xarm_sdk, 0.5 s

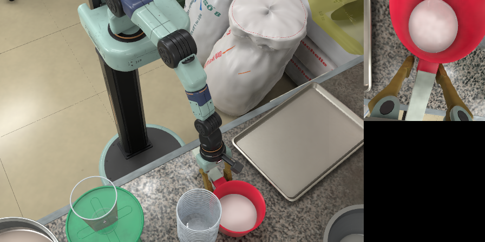R 475 42 62, 32 0 -95, 2 -100 0, 46. Camera 860 -296 1154, -47 27 -84, 50 86 0
arm.set_servo_cartesian([475.5, 41.8, 62.3, 179.9, -18.8, 1.0])
arm.set_gripper_position(394)

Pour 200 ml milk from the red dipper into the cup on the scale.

arm.set_servo_cartesian([491.0, 42.2, 60.0, 179.9, -18.7, 1.1])
arm.set_gripper_position(390)
